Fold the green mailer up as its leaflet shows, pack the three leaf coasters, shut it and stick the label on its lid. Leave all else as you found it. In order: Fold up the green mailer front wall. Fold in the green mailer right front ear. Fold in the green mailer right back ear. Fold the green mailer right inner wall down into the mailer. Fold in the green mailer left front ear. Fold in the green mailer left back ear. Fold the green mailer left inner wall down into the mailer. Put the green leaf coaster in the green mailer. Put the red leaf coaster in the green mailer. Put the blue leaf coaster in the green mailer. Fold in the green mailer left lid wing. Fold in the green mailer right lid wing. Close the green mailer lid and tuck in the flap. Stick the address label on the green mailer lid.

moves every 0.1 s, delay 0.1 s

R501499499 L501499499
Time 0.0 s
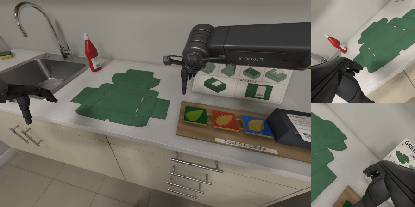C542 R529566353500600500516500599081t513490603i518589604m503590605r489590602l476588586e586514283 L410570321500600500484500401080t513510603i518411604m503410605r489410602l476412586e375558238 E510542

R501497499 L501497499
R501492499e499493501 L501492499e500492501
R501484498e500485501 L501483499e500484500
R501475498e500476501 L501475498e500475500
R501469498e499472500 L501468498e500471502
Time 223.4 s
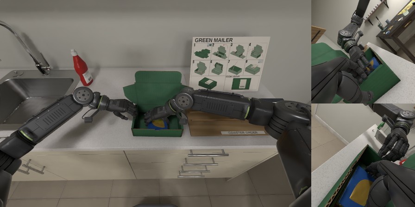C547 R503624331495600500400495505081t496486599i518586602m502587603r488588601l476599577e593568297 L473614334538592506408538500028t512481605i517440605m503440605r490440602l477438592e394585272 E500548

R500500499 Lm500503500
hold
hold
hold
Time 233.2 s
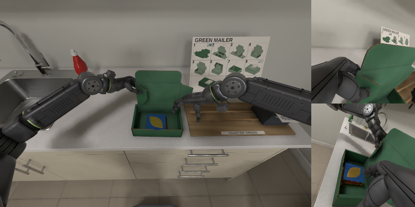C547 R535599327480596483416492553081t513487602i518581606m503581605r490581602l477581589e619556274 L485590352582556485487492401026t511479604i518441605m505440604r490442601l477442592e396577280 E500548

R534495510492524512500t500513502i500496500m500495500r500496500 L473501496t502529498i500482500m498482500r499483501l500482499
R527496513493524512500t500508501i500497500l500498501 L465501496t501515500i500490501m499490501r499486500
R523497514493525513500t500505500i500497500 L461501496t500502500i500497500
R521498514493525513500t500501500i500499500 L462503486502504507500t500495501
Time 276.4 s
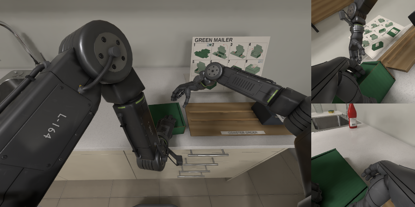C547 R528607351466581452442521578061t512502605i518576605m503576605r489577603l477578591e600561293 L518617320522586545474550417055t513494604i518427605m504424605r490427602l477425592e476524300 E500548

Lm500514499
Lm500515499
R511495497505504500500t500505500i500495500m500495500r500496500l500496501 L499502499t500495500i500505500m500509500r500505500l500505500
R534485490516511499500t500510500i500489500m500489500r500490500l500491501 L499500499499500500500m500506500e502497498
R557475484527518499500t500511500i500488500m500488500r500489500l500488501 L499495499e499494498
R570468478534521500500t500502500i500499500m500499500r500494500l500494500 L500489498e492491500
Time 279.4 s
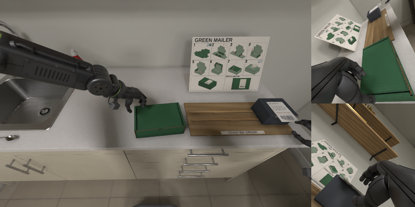C547 R643608317498542591499409542034t513516604i518562605m503563605r489563603l477564592e613590206 L482599335500600500417500444044t512489604i518432605m503433605r490432602l477430592e413510289 E500548

R497500510500501500500t500505500i500495500m500495500r500494500l500495500e493515509
R496501520500502500500e486527519
R497501525t500505500i500495500m500495500r500494499l500495500e483532525
R498500524t500504500i500495500m500495500r500494499l500495500e486527526
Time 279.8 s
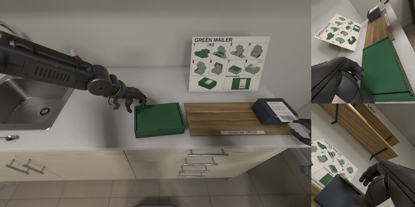C547 R643609321498542591499409542026t513520604i518559605m503559605r489559603l477561592e611594209 L482599335500600500417500444044t512489604i518432605m503433605r490432602l477430592e413510289 E500548

R499499518t500504500i500495500m500495500r500494500l500495500e490518520
R499499511t500504500i500495500m500495500l500495500e494511514
Rt500504500i500495500m500495500r500495500l500495500
Rt500504500i500495500m500495500r500495500l500495500
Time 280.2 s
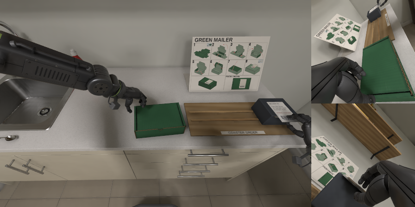C547 R643609328499542591500409542015t513525604i518552605m503552605r489552602l477554592e607602216 L482599335500600500417500444044t512489604i518432605m503433605r490432602l477430592e413510288 E500548

Rt500504500i500495500m500495500r500495500l500495500
Rt500504500i500495500m500495500r500495500l500494500
Rt500504500i500494500m500494500r500494500l500494500
Rt500504500i500499499m500500499
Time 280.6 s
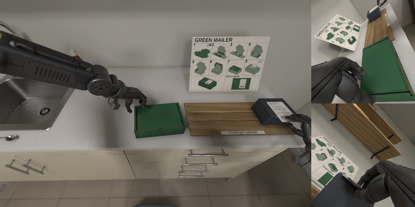C547 R643609328499542591500409542006t513529604i518548606m503547606r489546602l476548592e607602217 L482599335500600500417500444044t512489604i518432605m503433605r490432602l477430592e413510289 E500548

Rt500505500i500500499r500499499
Rt500505500m500501499r500500499l501499500
R499498499t500501500i500498500m500499500r500498499l501498500
R499492499t500504498i500495499m500497500r501498499
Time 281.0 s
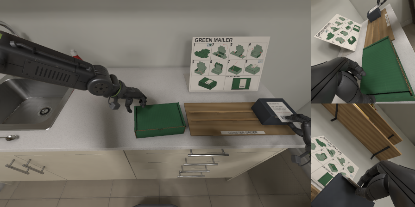C547 R643609328499542591500409542002t513533605i518547605m503547605r489545603l476544592e607602217 L482599335500600500417500444044t512489604i518432605m503433605r490432602l477430592e414510289 E500548

R498482497t500506497i499494498m500496499r501497499
R495470493t500507497i499494498l500498500
R486458498497497500500i500496499
R472450511490493499500t501506498
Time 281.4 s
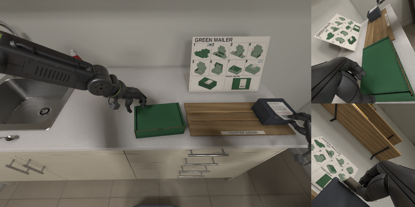C547 R642605327499543590500410543000t512535604i517544605m503545605r490543602l477542592e608600214 L482599335500600500417500444044t512489604i518432605m503433605r490432602l477430592e413510288 E500548

R459446526483488498500
R450447536479486497500m500498499
R443454536480486498500
R435465530483489498500
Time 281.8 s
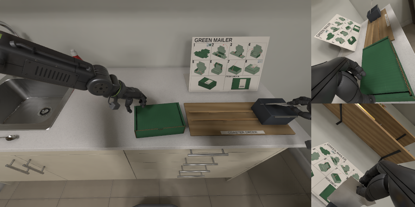C547 R629586335490559580491420559000t513535604i518544605m503545605r490542602l477541592e626570216 L482599335500600500417500444044t512489604i518432605m503433605r490432602l477430592e413510289 E500548

R432476521487492498500
R437485512491494498500
R444490507493495499500
R450493505495496499500
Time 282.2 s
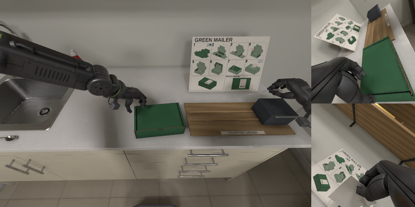C547 R610578342485570569484429569000t513535604i518544605m503545605r490542602l477541592e630554222 L482599335500600500417500444044t512489604i518432605m503433605r490432602l477430592e413510288 E500548

R449493506495497499500e502474526 Le500502501
R445493506495497499500
R438494505495497499500
R430498500498498499500
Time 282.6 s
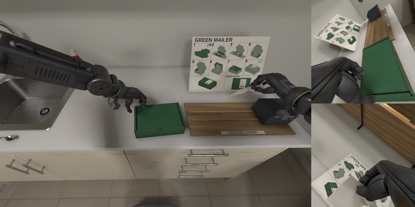C547 R590576344483575564480434573000t513535604i518544605m503545605r490542602l477541592e631545233 L482599335500600500417500444044t512489604i518432605m503433605r490432602l477430592e413510288 E500548

R425501494503500500500
R421505488509502501500
R419507484513504503500
R419509482516505504500
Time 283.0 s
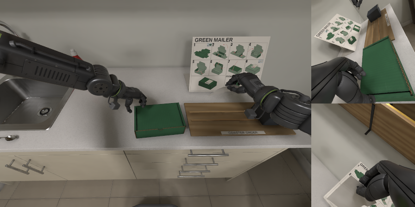C547 R565577343483573566480432570000t513535604i518544605m503545605r490542602l477541592e630555246 L482599335500600500417500444044t512489604i518432605m503433605r490432602l477430592e414509288 E500548

R419509482517506504500
R420509482517506504500
R420511482516506504500
R421515482516505504500e424592530
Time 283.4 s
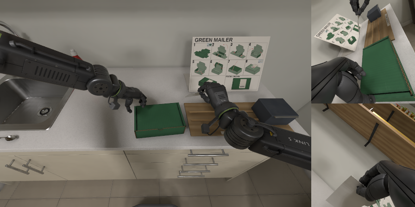C547 R538580337485558580488419557000t513535604i518544605m503545605r490542602l477541592e616581265 L482599335500600500417500444044t512489604i518432605m503433605r490432602l477430592e414509288 E500548

R425523482516505504500e417594503
R440540483515505503500e428579480
R457551485513504502500t502505498i499496498
R475542489
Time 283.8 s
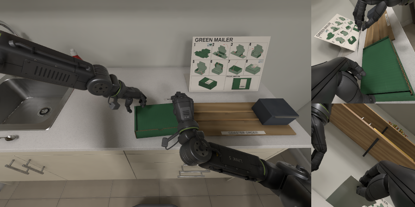C547 R515589332489542590495409542000t513535604i518544605m503545605r490542602l477541592e592608262 L482598335500600500417500444044t512489604i518432605m503433605r490432602l477430592e414509288 E500548

R489523494
hold
hold
hold
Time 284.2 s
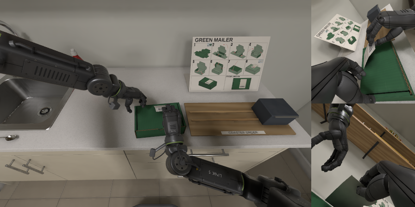C547 R510597330489538592496407537000t513535604i517544605m503544605r490542602l477541592e589611260 L482598335500600500417500444044t512489604i518432605m503433605r490432602l477430592e414510288 E500548

hold
hold
hold
hold
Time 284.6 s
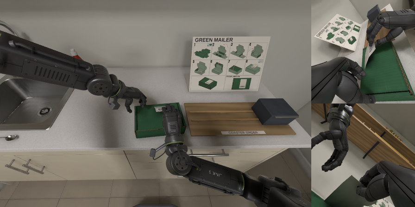C547 R511597330489538592496407538000t513535604i517544605m503544605r490542602l477541592e589611260 L482598335500600500417500444044t512489604i518432605m503433605r490432602l477430592e414510288 E500548

R501499499
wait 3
R501510494503500500500
R501520490506500501500
R501526487508500501500e500507482
R501526487509500501500e497508479
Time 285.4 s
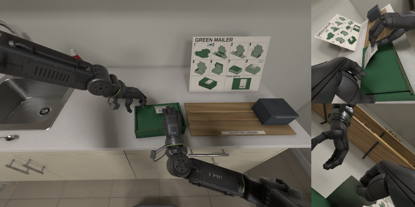C547 R511600329489535593496406535000t513535604i517544605m503544605r490542602l477541592e590612258 L482598335500600500417500444044t512489604i518432605m503433605r490432602l477430592e414510288 E500548

R501524488508500501500e497507482
R501520490507500501500
R501513493
Rt501505499m500497499
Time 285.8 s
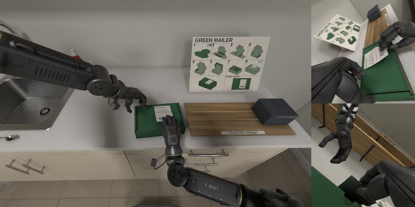C547 R511608325489525596497403525000t513535604i517544605m503544605r490542602l477541592e589615252 L482599335500600500417500444044t512489604i518432605m503433605r490432602l477430592e414510288 E500548

hold
R500500499
hold
hold
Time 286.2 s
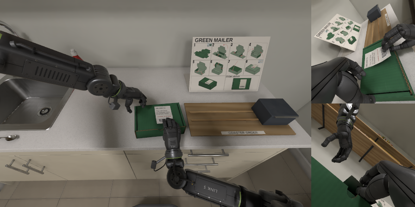C547 R511610325489524596498403524000t513534604i517544605m503544605r490542602l477541592e589615252 L482599335500600500417500444044t512489604i518432605m503433605r490432602l477430592e414510288 E500548

L517504504499499501500e516503511
L534509508499499502500e530508521
L548513511498499503500e538516528
L551515512498499503500e536524529
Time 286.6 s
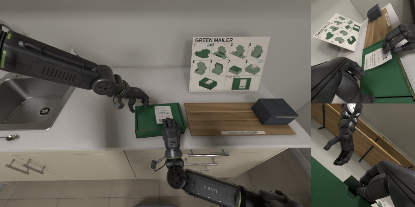C547 R512609325489524596497403524000t513534604i517544605m503544605r490542602l477541592e589615252 L486600336499600499417499444044t512489604i518432605m503433605r490432602l477430592e419510292 E500548

L547521510499499502500e532533528
L540527508500499501500e526537525
L526527504e516535518
L513522501e507526511
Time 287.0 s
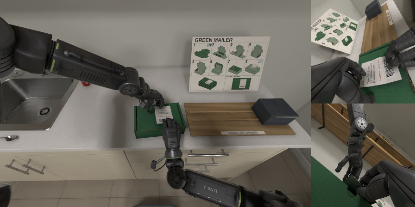C547 R511610325489525596498403524000t513534604i517544605m503544605r490542602l477541592e588615252 L502607340496600496418494443044t512489604i518432605m503433605r490432602l477430592e429520301 E500548

R500499499501499500500 L504513500e501518506
hold
Lm500498501
Lm500497501
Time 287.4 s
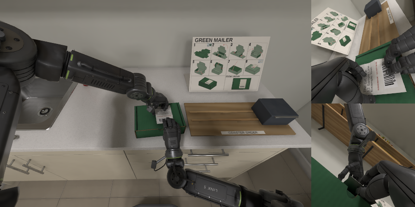C547 R511609325488524596497403524000t513534604i517544605m503544605r490542602l477541592e589614252 L506611341497600498418496443042t512489604i518433605m503434604r490432602l477430592e431526304 E500548

L498506498
L498506498i500498501m500496502
Lm500495502
R500499499t500503499i500499500m500499499 Li500498501
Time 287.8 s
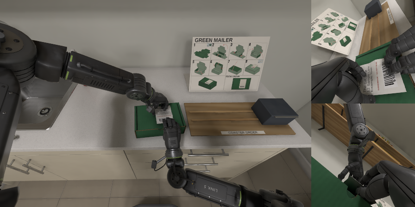C547 R511609325488524596497403524000t513534604i517544605m503544605r490542602l477541592e589614253 L506611341497600498418497443042t512489604i518433605m503434604r490432602l477430592e430526304 E500548

R500497499t501500500i500499500m500499500 Lm500495502
R500495499t500499500i500501500m500501500r500501500l500501500 Lm500494501
R500493500t500498500i500502500m500502500r500502500l500502500 Li500497500
R500493500t500498500i500503500m500503500r500503500l500503500
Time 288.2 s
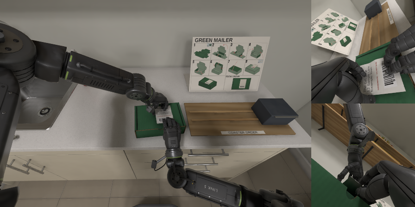C547 R511609325488524596497403524000t513532605i517544605m503544605r490542602l477541592e589614253 L506611341497600498418497443042t512489604i518433605m503434605r490432602l477430592e430526304 E500548

R500493499t500498500i500504500m500504500r500504500l500504500 Lm500494502
R500494499t500492499i500509500m500509500r500510500l500512500 Lm500494502
Rt500489499i500511500m500511500l500516500
Rt500490498r500509500 Lm500493502
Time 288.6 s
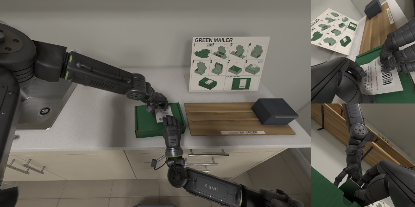C547 R511607325488524596497403524010t512527605i517549605m503549605r490548602l477547592e589614253 L506611341497600498418497443043t512489604i518433605m503433605r490432602l477430592e430526304 E500548

Rt500493498r500506501
Li500497501
Rr500502500
Rt501500500m501500500
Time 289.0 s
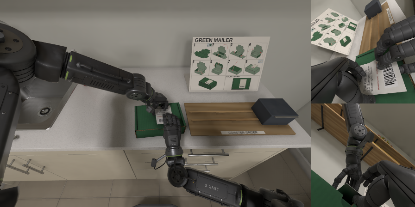C547 R511606326488524596497403523028t512517603i517557605m503558605r490557602l477560592e589614253 L506611341497600498418497443043t512489604i518433605m503433605r490432602l477430592e430526304 E500548

Rt501500501 Lm500493502
Lm500493502
Rt501501501
Lm500492502
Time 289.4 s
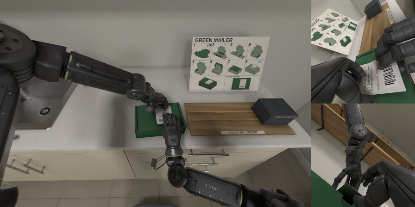C547 R511606325488524596497403523027t513518604i517557605m504558605r490558602l477560592e589614253 L506611341497600498418497443044t512489604i518432606m503433605r490432602l477430592e430526304 E500548

hold
Rt501502500 Li500497500
hold
Rt501502500
